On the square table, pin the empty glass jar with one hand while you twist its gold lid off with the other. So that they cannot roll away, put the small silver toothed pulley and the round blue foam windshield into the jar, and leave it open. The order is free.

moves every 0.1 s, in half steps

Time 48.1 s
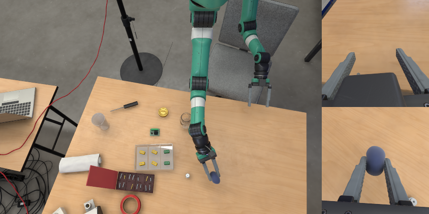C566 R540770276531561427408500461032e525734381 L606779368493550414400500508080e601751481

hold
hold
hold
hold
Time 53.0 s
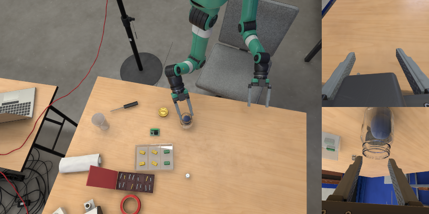C566 R511768351525569432594500535050e527757432 L606779368493550414400500508080e601751481

R498478445502504502500
R499488401502506500490
R498500364502508500500
R496512352502508500500
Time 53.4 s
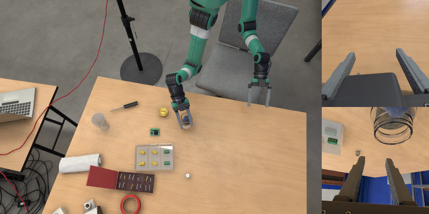C566 R510766334523570433595499532040e521755422 L606779368493550414400500508080e601752481

R496526350502510502500
R498540352502510502500
R497550356502510502500
R497554358500510502500
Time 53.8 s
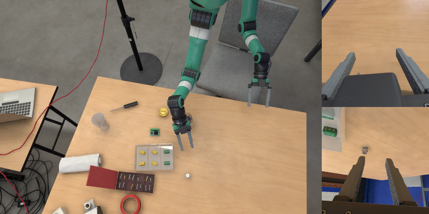C566 R510773308519572433596499527040e518750405 L606779368493550414400500508080e601752481

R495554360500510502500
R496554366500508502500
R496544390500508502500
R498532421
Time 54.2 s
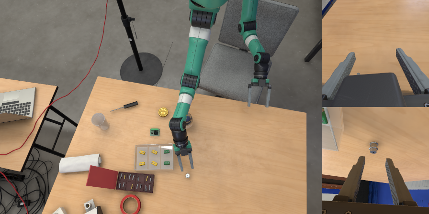C566 R509782286516572432597500523040e516738387 L606779368493550414400500508080e601752481

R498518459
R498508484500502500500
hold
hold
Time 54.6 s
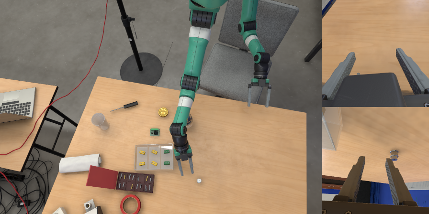C566 R509783282515572432598500522040e515734383 L606779368493550414400500508080e601751481

hold
R517500492496500499500
R539502486492502499500
R571504472486502498500
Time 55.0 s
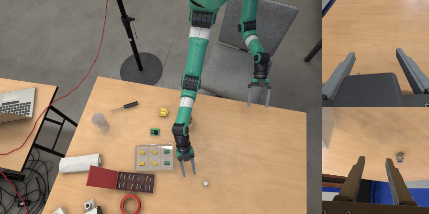C566 R513784281515570430598500521040e517734383 L606779368493550414400500508080e601751481

R589508463482502497500
R572518462
R541528468492500497500
R511528479
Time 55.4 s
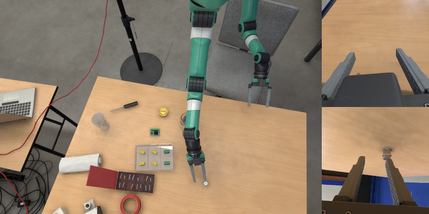C566 R524787274516564425598500521040e522732380 L606779368493550414400500508080e601751481

R502522488
R501512496
hold
R500502500
R500502500500500500469
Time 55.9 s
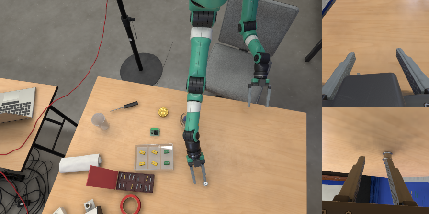C566 R524789273516564425598500521040e522729377 L606779368493550414400500508080e601751481

hold
R500500500
hold
hold
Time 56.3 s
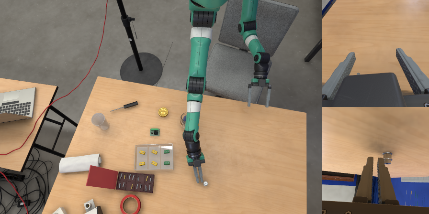C566 R524789273516564425598500521008e522728377 L606779368493550414400500508080e601751481

hold
R500498500
R500490500
R500480500
R500464500
